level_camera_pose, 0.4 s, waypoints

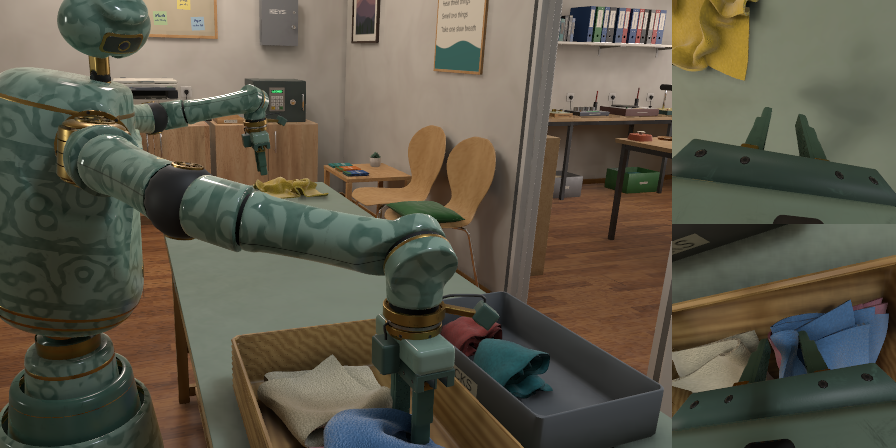R 98 421 624, 3 100 -1, 34 -2 -94, 40. L -216 348 1796, 11 99 11, 32 7 -94, 34. Base. Camera 469, 1 28 96, 100 -2 0
R525605406503600499534498406040 L446587699511599511532507406034 B500500500

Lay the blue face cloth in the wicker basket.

R525606404503600498534497406053
